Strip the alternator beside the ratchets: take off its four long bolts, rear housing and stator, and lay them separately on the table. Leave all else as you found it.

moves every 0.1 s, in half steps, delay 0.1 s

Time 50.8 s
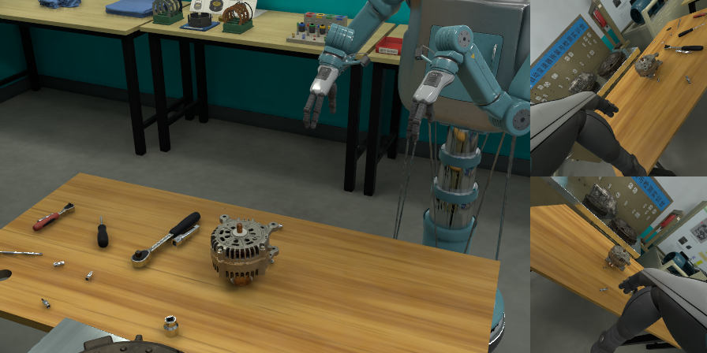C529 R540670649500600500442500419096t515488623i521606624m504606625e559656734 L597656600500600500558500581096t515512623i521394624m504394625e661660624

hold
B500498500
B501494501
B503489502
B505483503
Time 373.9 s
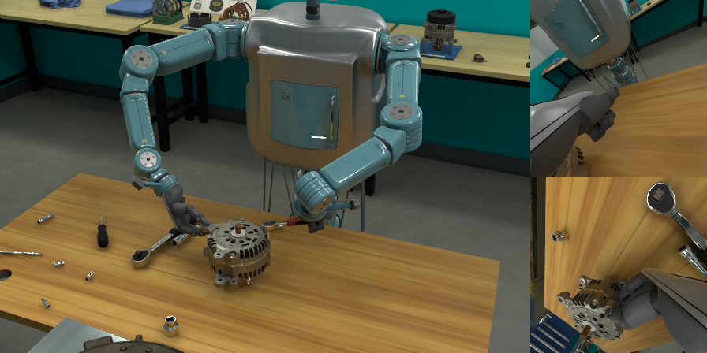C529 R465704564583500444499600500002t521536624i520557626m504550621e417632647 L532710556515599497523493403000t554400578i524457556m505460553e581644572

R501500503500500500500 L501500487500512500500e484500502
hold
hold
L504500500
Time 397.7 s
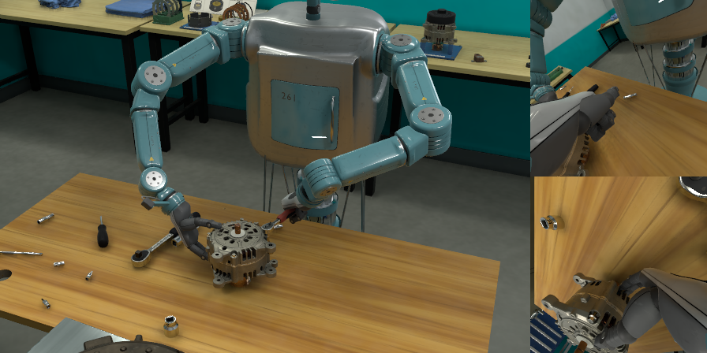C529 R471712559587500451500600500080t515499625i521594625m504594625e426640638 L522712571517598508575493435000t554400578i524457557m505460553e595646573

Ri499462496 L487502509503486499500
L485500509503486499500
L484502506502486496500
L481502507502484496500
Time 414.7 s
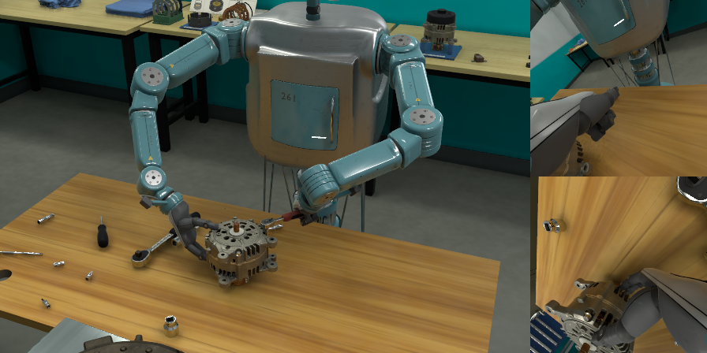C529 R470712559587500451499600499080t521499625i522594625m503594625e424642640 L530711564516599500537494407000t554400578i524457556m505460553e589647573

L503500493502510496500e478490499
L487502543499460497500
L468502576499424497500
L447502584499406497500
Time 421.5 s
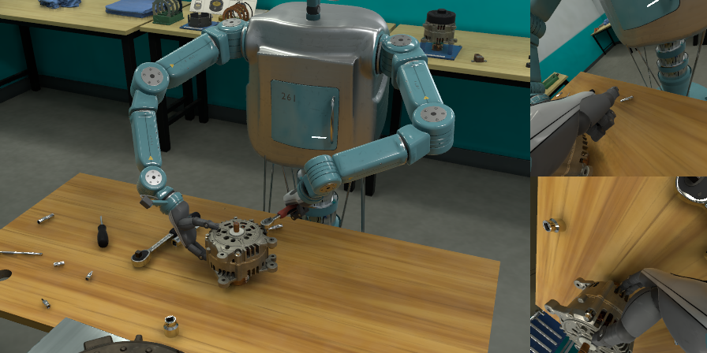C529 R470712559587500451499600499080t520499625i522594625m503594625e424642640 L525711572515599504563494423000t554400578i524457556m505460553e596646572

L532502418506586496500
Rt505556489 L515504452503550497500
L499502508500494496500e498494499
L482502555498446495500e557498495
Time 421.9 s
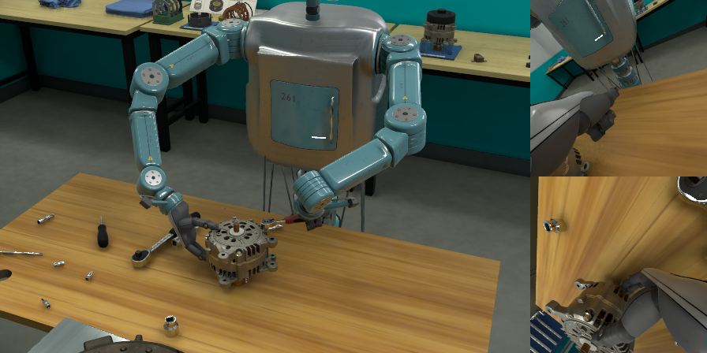C529 R470712559587500451499600499080t521499625i522594625m503594625e424642640 L531711559516599499522496403000t554400578i524457556m505460553e580646573

L462504579497416497500e578504498
L443504584499404497500e567506502
L425504574499400497500e540500503
L414504560501402498500e512494499
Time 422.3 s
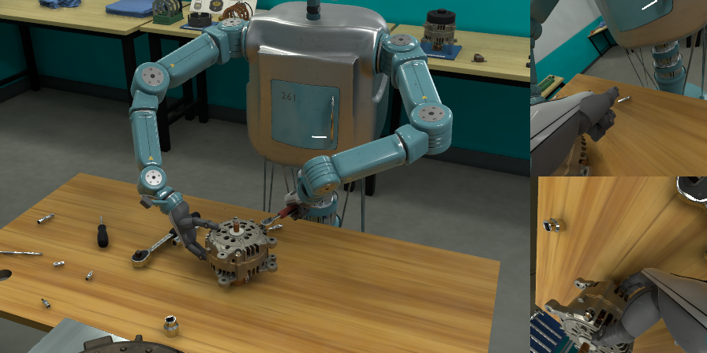C529 R470712559587500451499600499080t521499625i522594625m503594625e425642640 L522711575516599506573493432000t554400578i524457556m505460553e595645572

L414508540500410500500e486488496
L417508524500418500500
L423508511499426497500
L428508500501434498500
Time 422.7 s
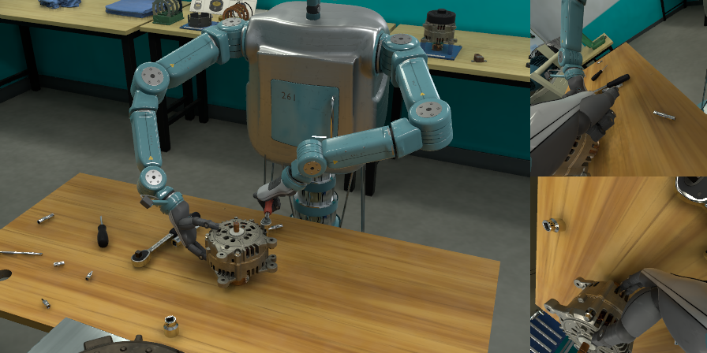C529 R470712559587500451499600499080t520499625i522594625m503594625e425642640 L504711584508599513599493490000t554400578i524457556m505460553e594643572

L469508497501472498500
L525508498501524498500
L567506493503562497500
L582506484503578497500
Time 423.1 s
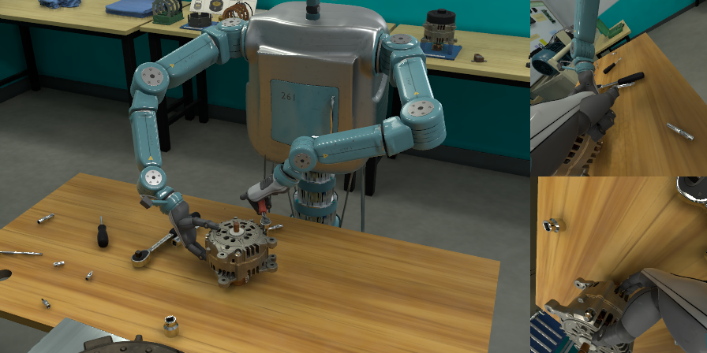C529 R470712559587500451499600499080t520499625i522594625m503594625e425642640 L502711584507599513600493498000t554400578i524457556m505460553e590642571

L583504472505584498500e532530508
L585504457505592498500
L583504438505600498500
L575502422506604496500
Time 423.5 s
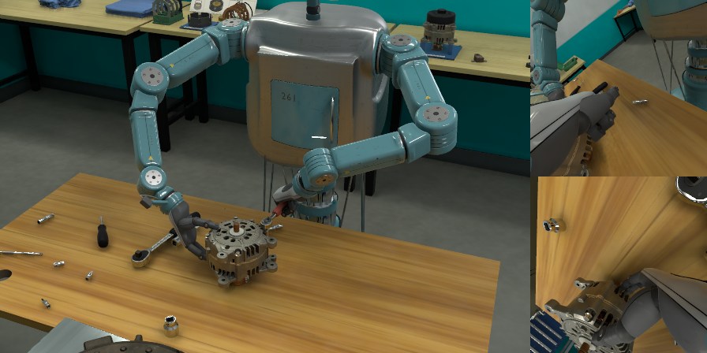C529 R470712559587500451499600499080t520499625i522594625m503594625e424642640 L520711577514599507580493441000t554400578i524457556m505460553e598645573

L559502413506602496500
L540500417506590496500
L521502435503568497500
L504500486502516496500e469492501
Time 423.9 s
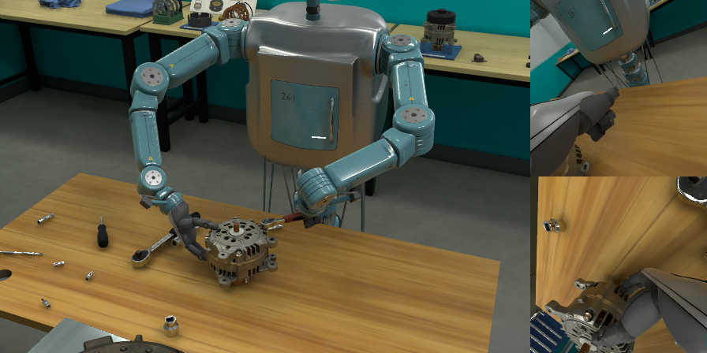C529 R470712559587500451499600499080t521499625i522594625m503594625e424642640 L531711560516599499527495404000t554400578i524457556m505460553e585646572

L490500537500464496500e537498497
L472500573498426495500e574504496
L449502584499406497500e574508501
L432504579498400499500e554504502
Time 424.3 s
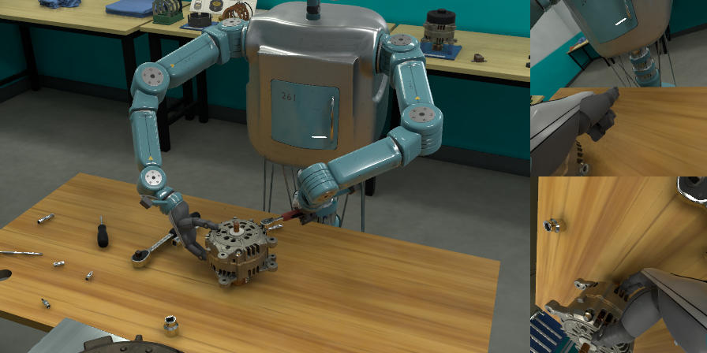C529 R470712559587500451499600499080t521499625i522594625m503594625e425642640 L527711569517599503554493416000t554400578i524457556m505460553e589646572

L418504564498400499500e524498500
L415504547501408498500e497490497
L416506530501416498500
L418506516500424500500
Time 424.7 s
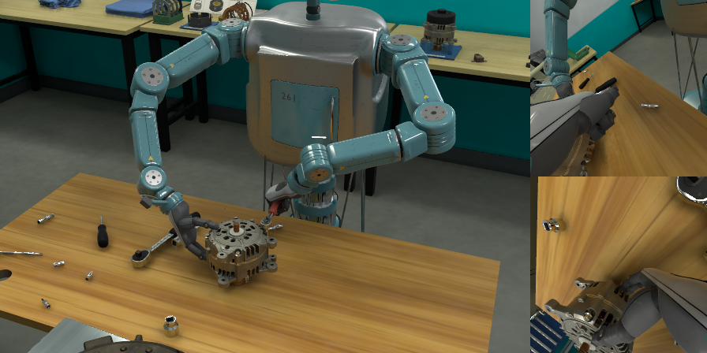C529 R470712559587500451499600499080t521499625i522594625m503594625e424642640 L511711582512599511595492470000t554400578i524457556m505460553e597645572

L424506503500430500500
L451506498501454498500
L503506497501504498500
L551506494501548498500
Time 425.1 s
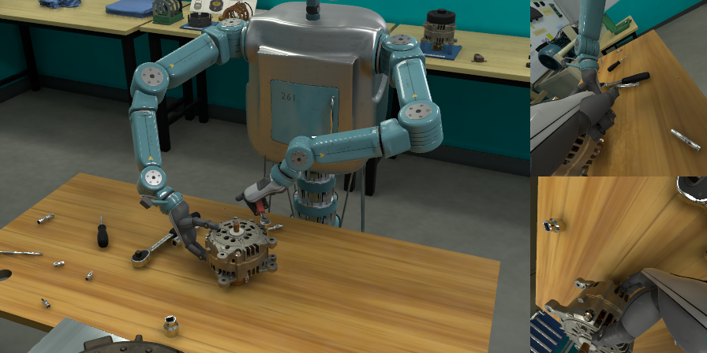C529 R470712559587500451499600499080t521499625i522594625m503594625e424642640 L498711584506599514599493511000t554400578i524457556m505460553e589644572

L576504486503572499500
L581502477503580497500e534520507
L583502463505588498500e518530508
L586502445505598498500e491520505
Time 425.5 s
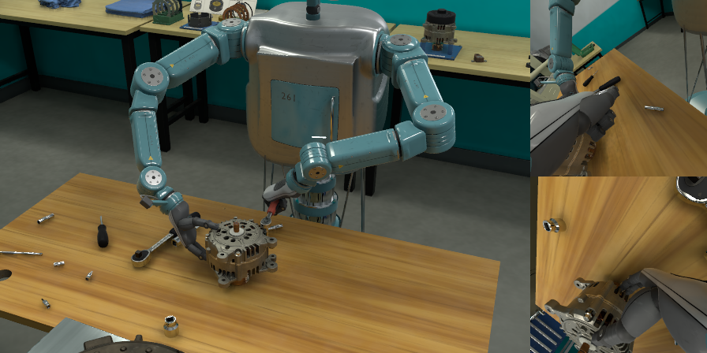C529 R470712559587500451499600499080t521499625i522594625m503594625e424642640 L513711581512599510592492462000t554400578i524457556m505460553e597644572

L581502427505604498500e461504500
L566502416505604498500e425496495
L547500414505596498500e405492497
L529500421504582495500
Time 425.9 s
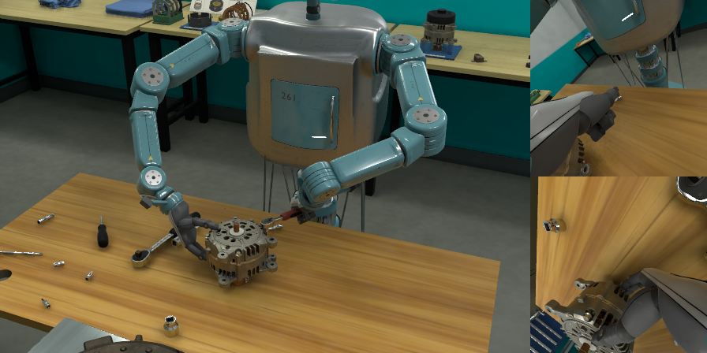C529 R470712559587500451499600499080t521499625i522594625m503594625e425642640 L529711566516599501545494411000t554400578i524457556m505460553e592646573

L513498462502540495500
L496500518502484496500
L478502563499438497500
L459500582499412497500e580508499
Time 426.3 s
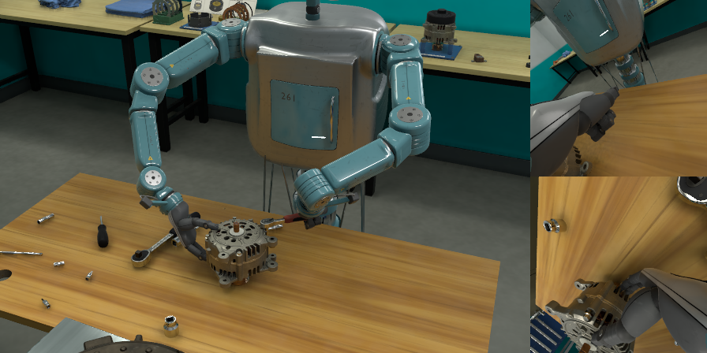C529 R470712559587500451499600499080t521499625i522594625m503594625e425642640 L530711563517599500533494406000t554400578i524457556m505460553e583646573

L439502582499402497500e563502502
L424504571499400497500e536500503
L416504554500404500500e509496500
L413504538500410500500
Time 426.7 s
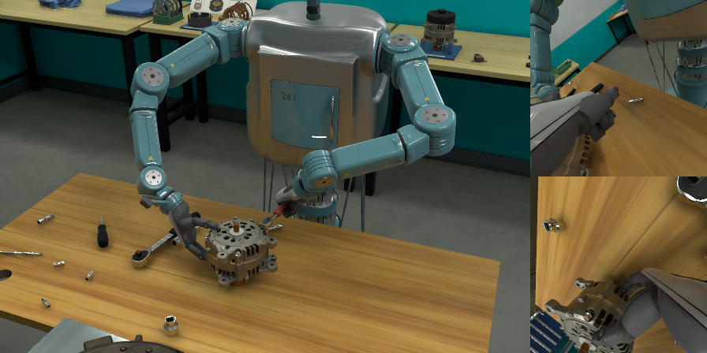C529 R470712559587500451499600499080t521499625i522594625m503594625e425642640 L517711579514599508586492450000t554400578i524457556m505460553e597647573

L416504521501418498500
L420504508501426498500
L435506497500440500500
L486506496500488500500
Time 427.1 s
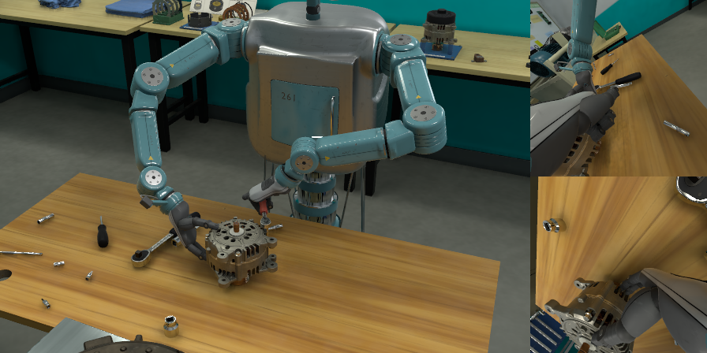C529 R470712559587500451499600499080t521499625i522594625m503594625e424642640 L499711584507599514600492506000t554400578i524457556m505460553e591645572

L539504496501538498500
L572504491501568498500
L579502481503578497500
L585502468505586498500
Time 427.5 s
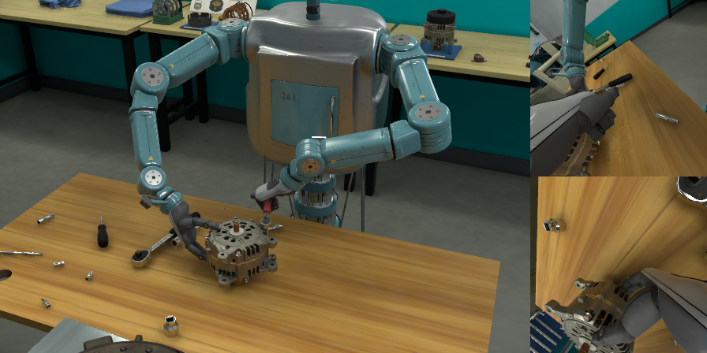C529 R470712559587500451499600499080t521499625i522594625m503594625e424642640 L507711583510599512598493481000t554400578i524457556m505460553e594644572

L587502449505596498500
L583502432505602498500
L572502418505604498500
L555500413506600496500e409492497
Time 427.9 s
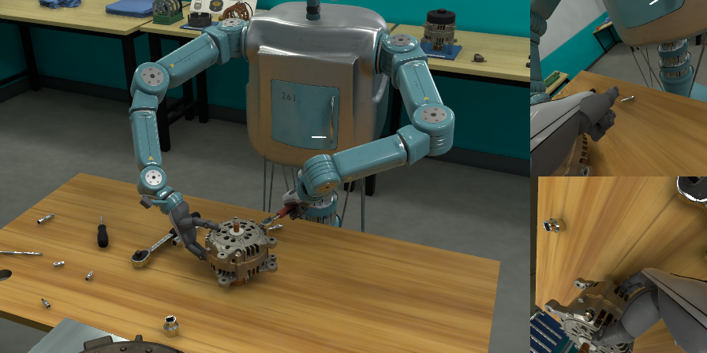C529 R470712559587500451499600499080t521499625i522594625m503594625e424642640 L525711572515599504564493424000t554400578i524457556m505460553e596646573

L535502417506588496500e394484503
L519500438504564495500e405486506
L508500467502534496500e442494507
Le475498502
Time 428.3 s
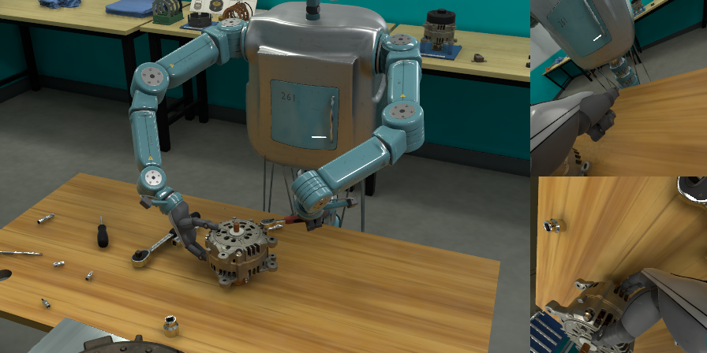C529 R470712559587500451499600499080t521499625i522594625m503594625e425642640 L531711557516599498516495401000t554400578i524457556m505460553e579644573

hold
hold
L497502527501474498500
L486502555501446498500
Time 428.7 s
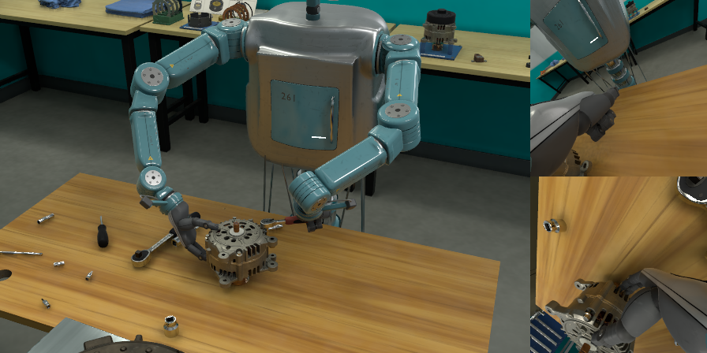C529 R470712559587500451499600499080t521499625i522594625m503594625e425642640 L531711557517599497516495401000t554400578i524457556m505460553e577644573

L470502576499422497500e583504496
L449502584499406497500e575500499
L431504581498400499500e552500501
L418504566500400500500e524494500
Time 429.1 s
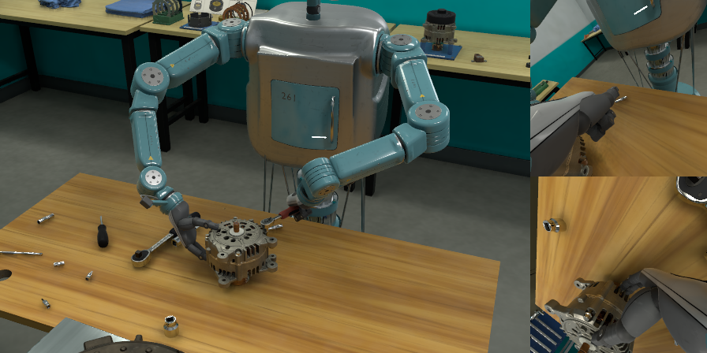C529 R470712559587500451499600499080t521499625i522594625m503594625e425642640 L524711574516599505568492427000t554400578i524457556m505460553e593644572

L415506547500408500500e495488498
L419506529501418498500e472484494
L423506516501426498500e457482494
L426508504500430500500
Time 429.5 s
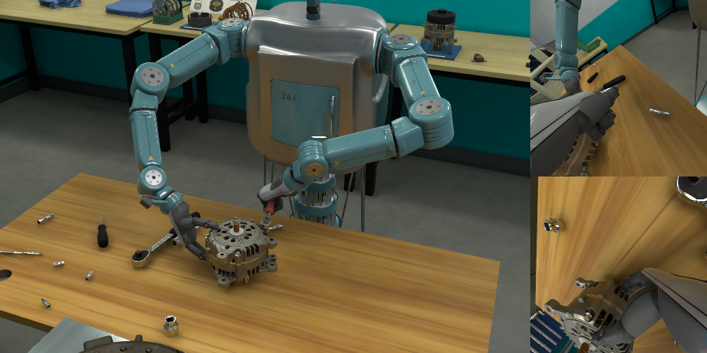C529 R470712559587500451499600499080t521499625i522594625m503594625e425642640 L506711583510599512598492484000t554400578i524457556m505460553e594641571

L446508498500450500500
L499508497501500498500
L548506495502546496500
L573504489503568497500
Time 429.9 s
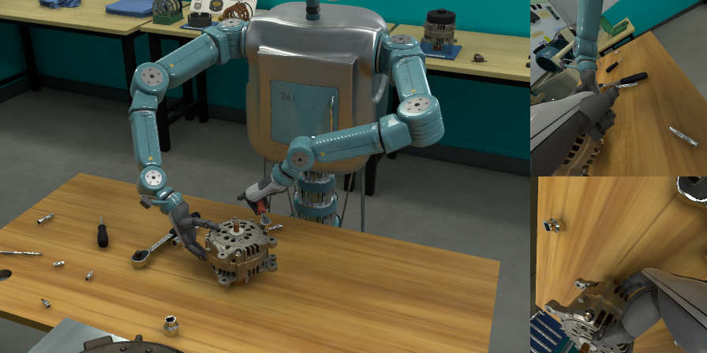C529 R470712559587500451499600499080t521499625i522594625m503594625e424642640 L500711584507599514600493503000t554400578i524457556m505460553e588640571

L577504480503576497500e538532508
L580504468505584498500
L587504449505596498500
L581504431505602498500
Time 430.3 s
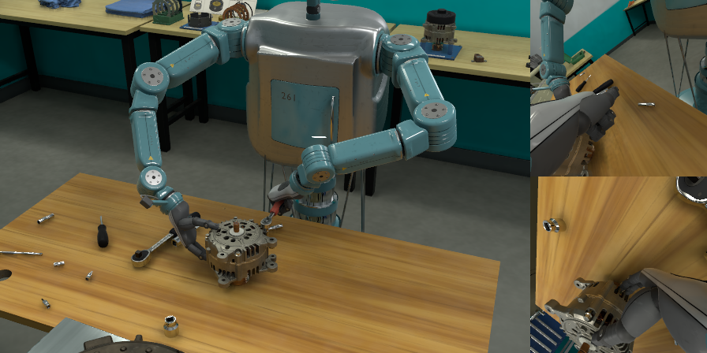C529 R470712559587500451499600499080t521499625i522594625m503594625e424642640 L517711579513599509587493450000t554400578i524457556m505460553e597643572

L570504417505604498500
L553502412506598496500
L532502418506586496500
L515504452503550497500
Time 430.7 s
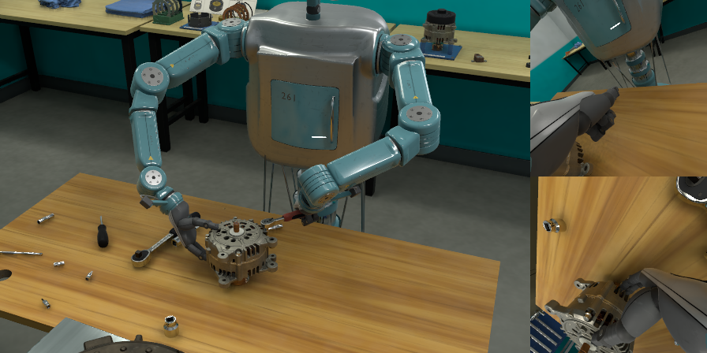C529 R470712559587500451499600499080t521499625i522594625m503594625e425642640 L530711563516599500534495406000t554400578i524457556m505460553e588645572

L499502508500494496500e499494497
L482502555498446495500e555496494
L462504579497416497500e576502497
L442504581499404497500e565504501
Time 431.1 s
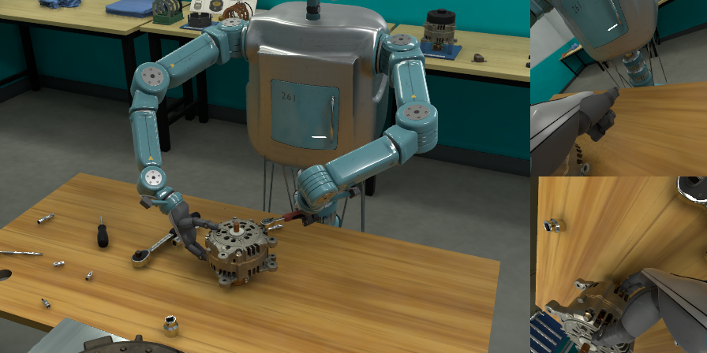C529 R470712559587500451499600499080t521499625i522594625m503594625e425642640 L529711566517599501545494411000t554400578i524457556m505460553e587644572

L425504574501400498500e541500501
L416506559501402498500e512492499
L417506539501412498500
L419508523499422497500
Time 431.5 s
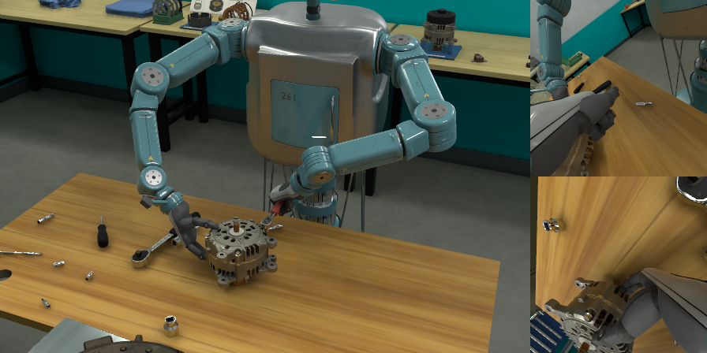C529 R470712559587500451499600499080t521499625i522594625m503594625e424642640 L513711581512599511592493462000t554400578i524457556m505460553e597644572

L423510509498428499500
L428510500498432499500
L466508498501468498500
L521506498503520497500
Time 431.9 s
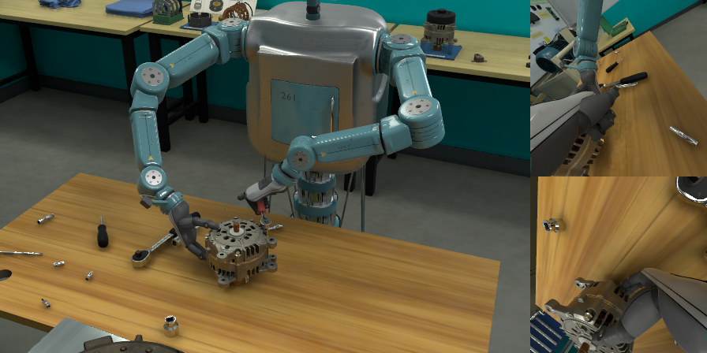C529 R470712559587500451499600499080t521499625i522594625m503594625e425642640 L497711584505599514599493511000t554400578i524457556m505460553e589641571

Ri498464497 L562506493503558497500
L577506484503574499500
L580504474503580497500e533532508
L584506459503588497500e516534509
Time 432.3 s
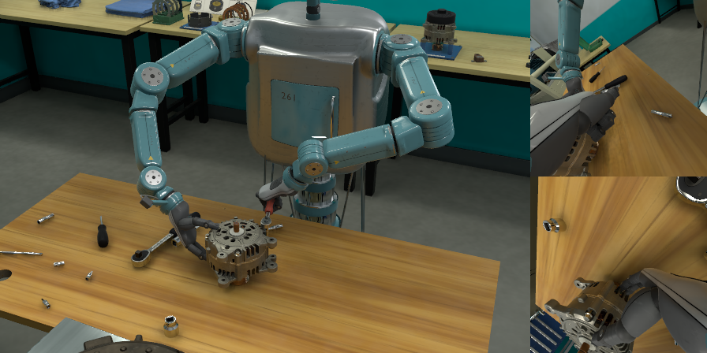C529 R470712559587500451499600499080t520499625i521594625m503594625e425642640 L510711583510599511596493473000t554400578i524457556m505460553e594641571

L585504442505598498500e488520503
L578502423506604496500e452506498
L564502412506604496500e420500497
L543502414505592498500e403496500
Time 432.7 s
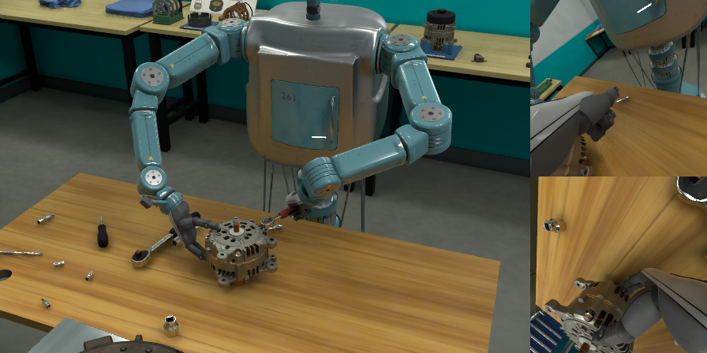C529 R470712559587500451499600499080t520499625i521594625m503594625e424642640 L527711570516599503557494418000t554400578i524457556m505460553e594645572

L525502426503576497500e401494506
L508502473502528496500
L491502529500472496500
L473500569500430496500
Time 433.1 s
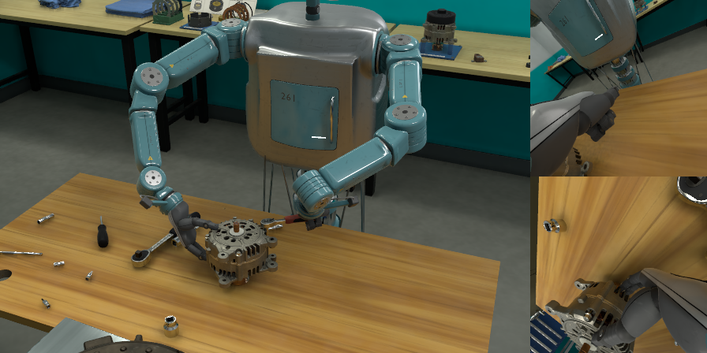C529 R470712559587500451499600499080t521499625i521594625m503594625e424642640 L531711560516599499525495403000t554400578i524457556m505460553e581644572

L454500582500410496500e574504501
L433504582499400497500e556498501
Rt505556489 L419504569499398497500e529494500
L416504550501406498500e501490498
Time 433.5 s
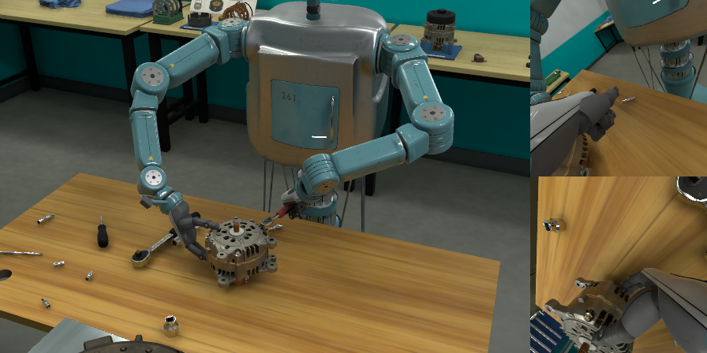C529 R470712559587500451499600498080t520499625i521594625m503594625e425642640 L520711577515599507578493438000t554400578i524457556m505460553e596645572

L417506533500416500500
L419508519498422499500
L425506506501428498500
L440506497501444498500
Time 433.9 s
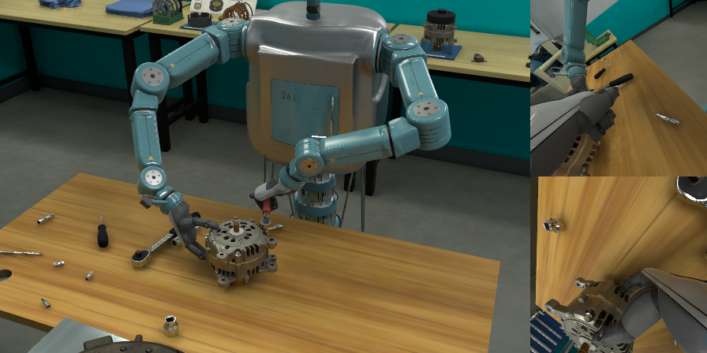C529 R470712559587500451499600499080t520499625i521594625m503594625e425642640 L503711584508599513600493495000t554400578i524457556m505460553e593642572

L493506497501494498500
Ri499464497 L546506496501542498500
L573506489503568499500
L580504479503578497500
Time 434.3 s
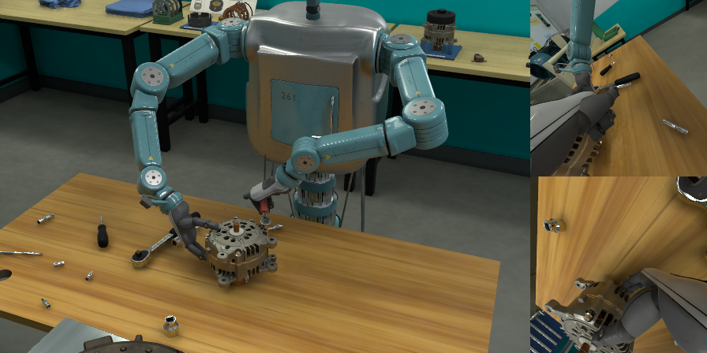C529 R470712559587500451499600499080t520499625i521594625m503594625e425642640 L504711584508599513599493492000t554400578i524457556m505460553e591641571

L583502467505586498500e525532509
L587502449505596498500e501530507
L583502432505602498500e470512499
L570502417505604498500
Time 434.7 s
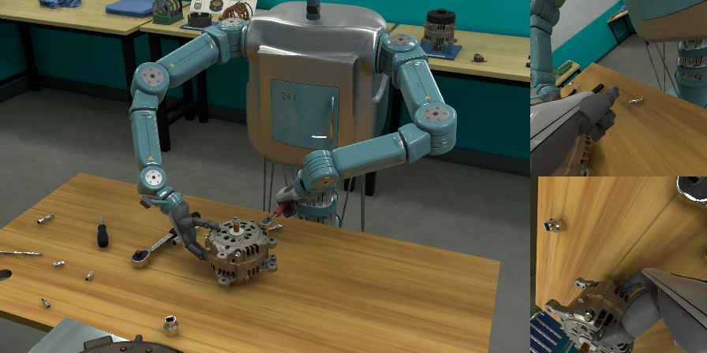C529 R470712559587500451499600499080t520499625i522594625m503594625e425642640 L521711576515599506576493435000t554400578i524457556m505460553e597646573

L553498412506598496500
L534500419506584496500
L515500452503550497500
L499500508502494496500
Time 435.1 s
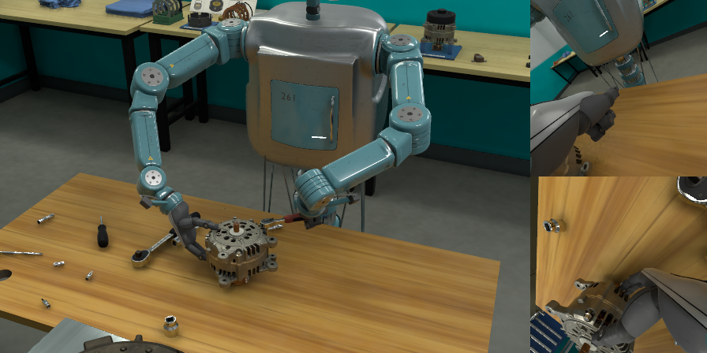C529 R470712559587500451499600499080t521499625i522594625m503594625e424642640 L531711559516599499523495403000t554400578i524457556m505460553e583645572

Rt504557489 L483500554500446496500e557502495
L462502579497416497500e578502498
L443500584499404497500e567502502
L427502575500400500500e543500502
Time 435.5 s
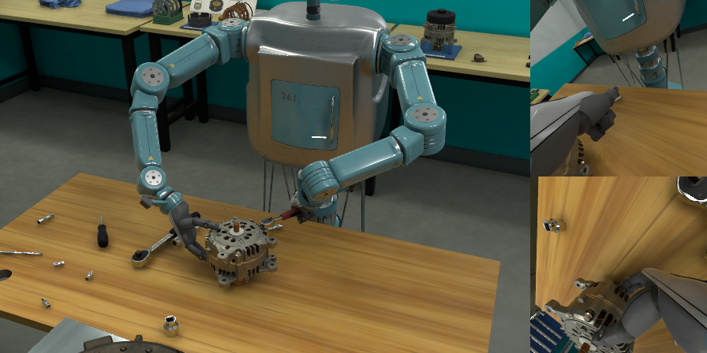C529 R470712559587500451499600499080t520499625i522594625m503594625e425642640 L526711571517599503560493420000t554400578i524457556m505460553e591646572

L416504559500402500500
L415502538501410498500
L419504523501420498500
L421506510500426500500
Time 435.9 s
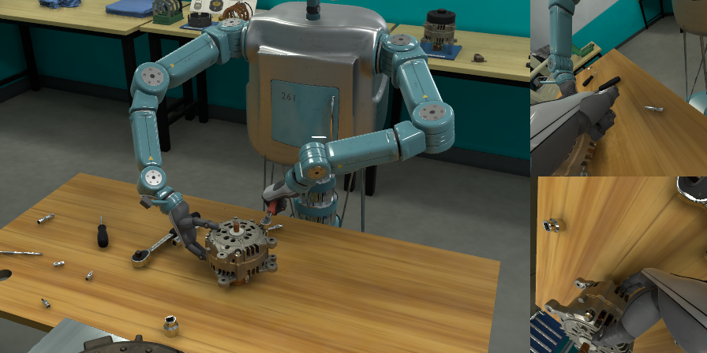C529 R470712559587500451499600499080t520499625i521594625m503594625e425642640 L509711583511599512597492476000t554400578i524457556m505460553e596644572

L428506500500432500500
L470506498501472498500
L528506497501526498500
L567504493503562499500
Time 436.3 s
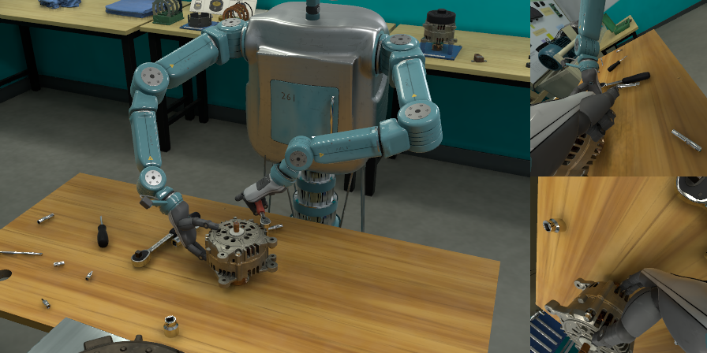C529 R470712559587500451499600499080t520499625i522594625m503594625e425642640 L498711584506599514599493508000t554400578i524457556m505460553e589644572

L580502483503576497500
L582502473503582497500e530522507
L585502457505592498500e510528507
L587500438508600497500e481518503
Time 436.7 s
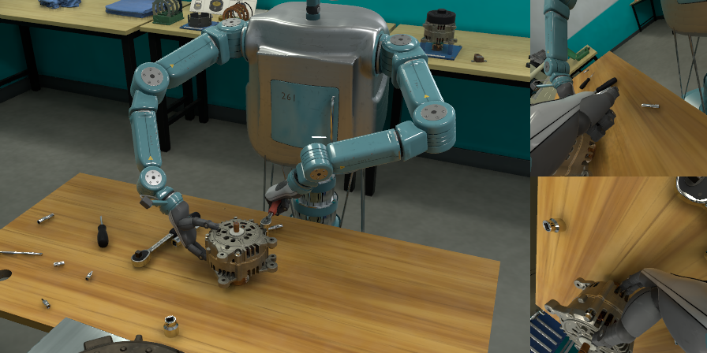C529 R470712559587500451499600499080t520499625i521594625m503594625e425642640 L515711580513599509590492456000t554400578i524457556m505460553e597644572

L576500423508604497500e448504499
L560502415507602499500e418496498
Rt505557489 L541502418505590498500e402488500
L524500427504574495500e399486505
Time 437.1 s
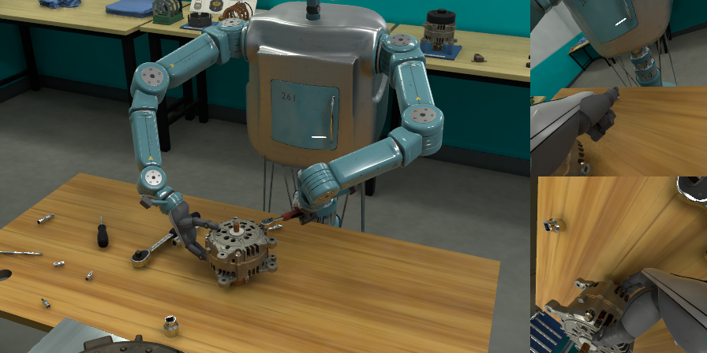C529 R470712559587500451499600499080t520499625i522594625m503594625e425642640 L529711564516599501539494408000t554400578i524457556m505460553e590646572

L511500457504544495500e429492507
hold
L503500499
hold
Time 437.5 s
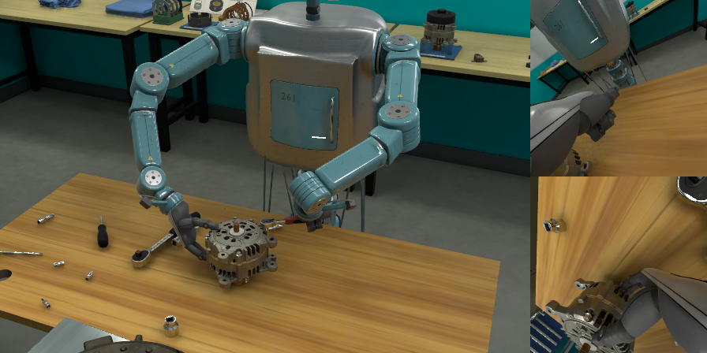C529 R470712559587500451499600499080t520499625i522594625m503594625e424642640 L531711557516599497514495401000t554400578i524457556m505460553e577644573

hold
L499502517501484498500
L489502543498458499500
L476502568498432499500
